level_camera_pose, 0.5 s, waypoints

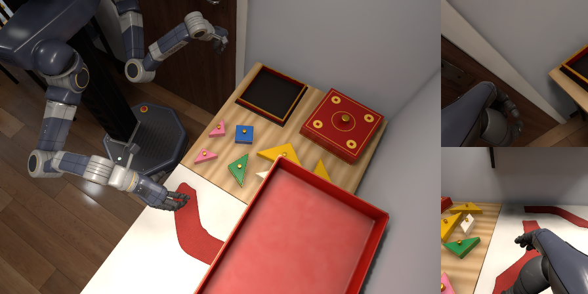R -182 877 291, 42 82 39, 68 0 -73, 96, tips 15 -12 123, 21 106 124, 4 106 125, -13 107 122, -28 104 102. L -35 916 899, 0 100 0, -58 0 -82, 0, tips 16 -35 122, 17 -56 122, 6 -44 73, -10 -40 65, -21 -39 59. Base. Camera 1806, -3 90 44, 100 4 0
R455719323542582539568500427096t500500500i500500500m500500500r500500500l500500500 L491729475500600500442500418000t500500500i500500500m500500500r500500500l500500500 B500500500

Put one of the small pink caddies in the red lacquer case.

L491728474500600500442500418013t499509503i499489503m500500502r500501501l500500501
